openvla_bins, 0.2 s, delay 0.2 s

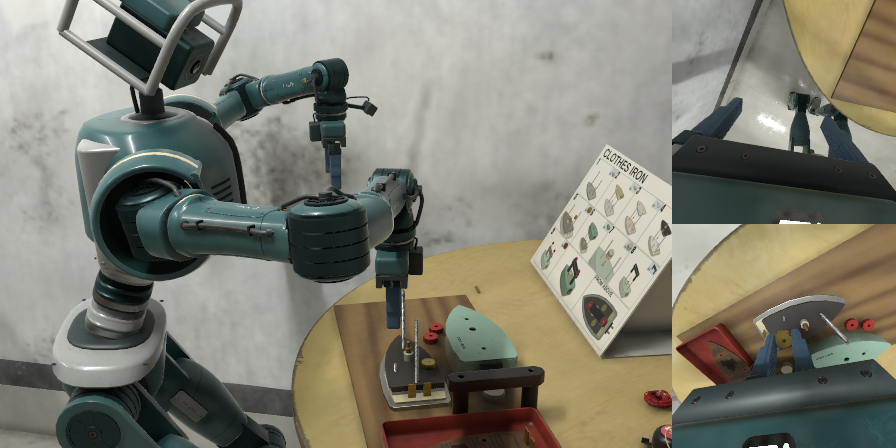R 91 144 1199, 4 94 35, 12 -35 93, 21. L -6 -103 1602, 3 94 35, 10 35 -93, 110. Base. Camera 1467, -4 -94 -35

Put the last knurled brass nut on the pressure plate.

129 134 130 128 128 128 0 128 128 128 128 128 128 255 128 128 128
